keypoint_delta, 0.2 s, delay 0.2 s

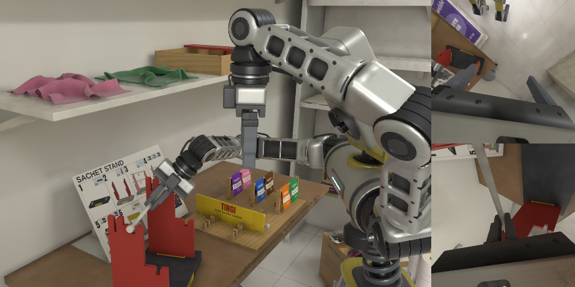R -171 502 1006, -67 73 -13, 74 65 -17, 9. L 60 231 682, 0 100 0, -4 0 -100, 110. Base. Camera 774, 0 31 95, 100 -1 0

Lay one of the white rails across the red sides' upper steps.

R500513501506506498493495500 L500500500 B500500500
